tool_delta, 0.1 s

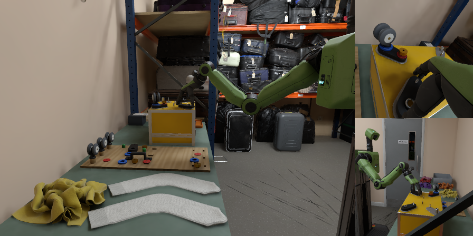R 44 170 1179, -14 99 -10, -65 -1 76, 96, tips 15 -12 123, 24 106 124, 6 106 126, -10 40 65. Base. Camera 391, 0 20 98, 100 0 0

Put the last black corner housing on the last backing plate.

R500500497500500500500t500500500i500500500m500500500r500501500 B500500500
